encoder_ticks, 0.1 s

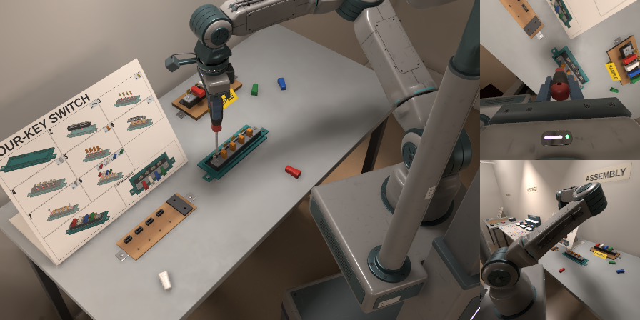R joints -1 61 94 99 -61 89 -167, 357 395 217, 0 0 -100, 100 -3 0, 31. Torso joints 493. Base. Camera -538 646 1076, 63 -22 -75, -33 -95 1
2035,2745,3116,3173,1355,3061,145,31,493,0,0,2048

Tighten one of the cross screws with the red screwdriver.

2034,2745,3114,3174,1354,3059,146,22,493,0,0,2048
